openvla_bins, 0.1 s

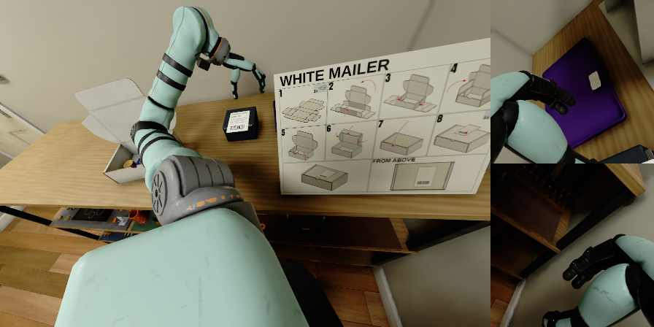R 396 394 188, 16 64 75, 39 -74 54, 37, tips 13 14 105, 18 64 106, 4 64 105. L 11 -220 503, 20 63 75, -96 26 4, 69, tips 13 2 105, 18 -80 106, 4 -80 105. Base. Head 69 46. Camera 1276, -21 -62 -76

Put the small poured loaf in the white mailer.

128 128 128 128 128 128 117 128 128 128 128 128 128 128 128 128 149 127 129 131 135 137 217 128 128 128 128 128 128 128 128 128 128 128 128 128 128
